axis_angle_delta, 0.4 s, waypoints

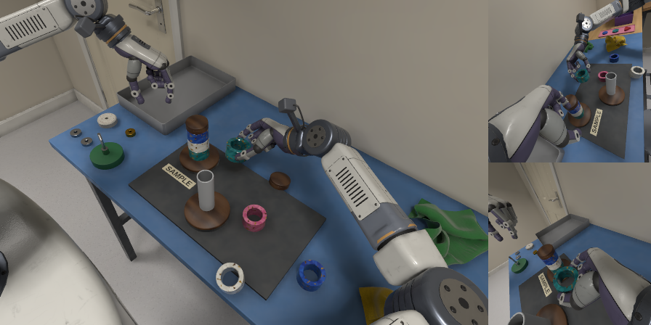R 535 94 152, -54 57 -62, 78 62 -10, 33, tips 15 14 124, 15 81 125, 6 44 64, -10 41 57, -22 41 52. L 461 295 232, -17 -18 -97, -71 70 0, 30, tips 15 -16 124, 15 -78 125, 6 -44 74, -10 -40 66, -21 -39 59. Camera 119 -219 675, 54 39 -74, 63 -78 5

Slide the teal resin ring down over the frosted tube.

right position: -9.6 -0.4 5.7; rotation: -0.15 -0.71 -0.68 9.9; gripper: 1.8; thumb: 0.2 2.2 -0.4; index: 0.2 -2.2 -0.4; middle: 0.0 0.1 -0.1; ring: -0.1 0.1 -0.1; little: 0.0 0.1 -0.2
left position: 0.0 0.0 0.0; rotation: 0.97 -0.17 -0.20 0.1; gripper: 3.0; thumb: 0.0 0.0 0.0; index: 0.0 -0.1 0.0; middle: 0.0 0.0 0.0; ring: 0.0 0.0 0.0; little: 0.0 0.0 0.0
